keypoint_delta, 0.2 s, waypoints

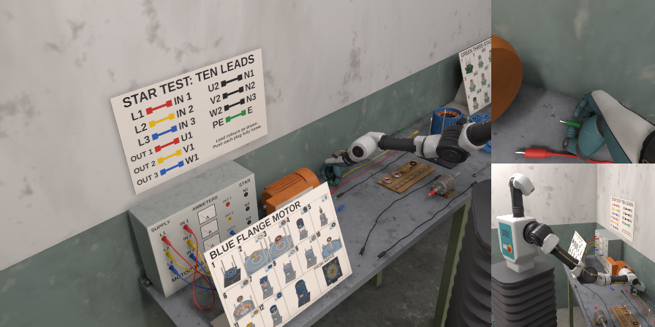R 233 1006 1457, -26 96 -14, -49 0 87, 10, tips 18 29 106, 17 65 108, 7 44 74, -10 40 66, -22 39 59. Base. Camera 1004, -5 52 85, 100 9 0

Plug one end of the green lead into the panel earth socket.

R501502500498501505503501497t499505500i501495500m500500499r500500500l500500500 B500500500
